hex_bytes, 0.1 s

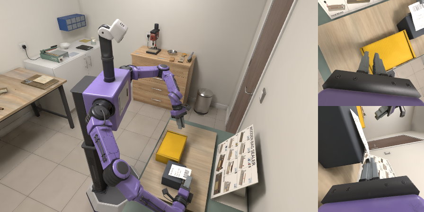R 218 884 557, 43 0 90, 0 -100 0, 0. L 200 812 891, 27 89 -37, -80 0 -60, 16. Base. Camera 991, 4 59 81, 100 -6 0

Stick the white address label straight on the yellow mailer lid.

81688181A8007A97FFFFF7F37FD8307F87FC80AD39800800800
